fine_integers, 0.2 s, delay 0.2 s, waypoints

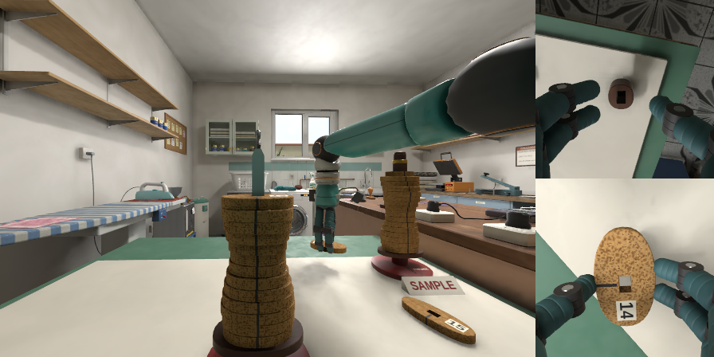R 671 -164 73, -1 -1 -100, -86 51 1, 44, tips 0 -31 145, 12 30 147, -12 30 147. L 326 408 71, -1 -1 -100, -15 99 -1, 40, tips 0 29 146, 12 -28 146, -12 -28 146. Base. Head -1 0. Camera 192 -2 234, 100 -2 0, -2 -100 0
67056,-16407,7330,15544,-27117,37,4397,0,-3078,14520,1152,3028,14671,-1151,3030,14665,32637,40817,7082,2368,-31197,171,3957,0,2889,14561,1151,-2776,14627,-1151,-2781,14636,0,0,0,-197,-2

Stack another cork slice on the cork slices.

66498,-14535,10581,11743,-28972,102,2906,0,-2186,14322,1152,2286,14551,-1151,2287,14545,32664,40840,7072,2377,-31232,147,4026,0,2895,14485,1152,-2834,14632,-1152,-2839,14641,-6,3,1,-198,-13
